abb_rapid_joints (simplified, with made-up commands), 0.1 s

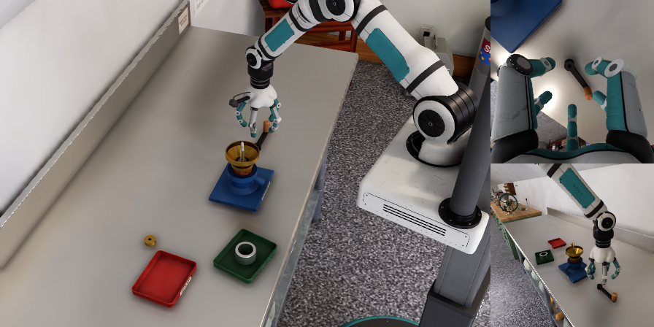R joints 13 54 86 0 39 63, 645 -132 98, 0 0 -100, 25 -97 1, 83, tips 0 -55 146, 43 -14 146, 28 38 146, -28 38 146, -44 -14 146. Torso joints 894. Base. Camera -194 1241 1335, 41 -63 -66, -84 -55 0
MoveAbsJ [12.7,54.0,86.4,-0.3,39.4,63.2], v10, fine, tool0;
g_MoveTo 83.2;
Set_thumb [0.0,-54.7,146.3];
Set_index [43.0,-13.8,146.2];
Set_middle [28.0,37.7,146.1];
Set_ring [-27.8,38.1,146.0];
Set_little [-43.7,-14.3,146.2];
Set_torso [893.5];
Set_base [0.0,0.0,0.0];

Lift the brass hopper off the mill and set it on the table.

MoveAbsJ [11.2,47.5,89.8,-0.3,42.7,64.6], v400, fine, tool0;
g_MoveTo 102.8;
Set_thumb [0.0,-65.7,146.3];
Set_index [55.4,-17.8,146.3];
Set_middle [33.9,46.7,146.1];
Set_ring [-33.8,47.0,146.1];
Set_little [-55.1,-17.8,146.2];
Set_base [-0.1,-0.1,0.0];
